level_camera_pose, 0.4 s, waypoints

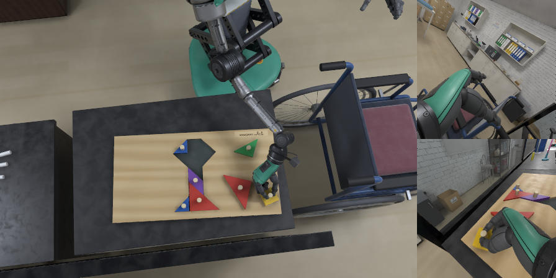R 217 1306 162, 26 72 -64, -93 0 -38, 4, tips 15 30 124, 16 55 125, 7 44 71, -10 40 64, -21 39 57. L 592 1064 766, -24 20 -95, -96 9 26, 96, tips 15 12 123, 21 -106 124, 4 -106 125, -13 -107 122, -28 -104 102. Camera 1354, 0 96 28, 100 0 0
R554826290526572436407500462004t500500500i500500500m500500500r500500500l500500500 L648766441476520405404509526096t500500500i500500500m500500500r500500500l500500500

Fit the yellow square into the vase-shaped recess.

R546816296523573435406500466000t501507499i501495499m500500497r500501496l500501497
